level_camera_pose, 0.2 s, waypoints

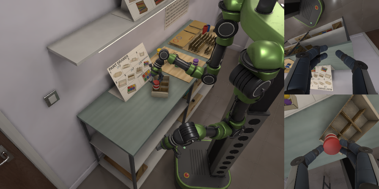R 87 1065 1110, 4 100 3, 80 -6 60, 38, tips 0 -27 144, 12 28 146, -12 27 146. L 102 986 533, -12 92 36, -90 5 -43, 20, tips 0 19 145, 12 -18 147, -12 -18 147. Base. Camera 2062, -1 74 68, 100 2 0
R522766527504600503580494560038t500500500i500500500m500500500 L525747383488592536410505457020t500500500i500500500m500500500 B500500500

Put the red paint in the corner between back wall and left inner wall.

R522770528504600503580494560023t500524492i500478493m500479493 Lt500501500i500500501
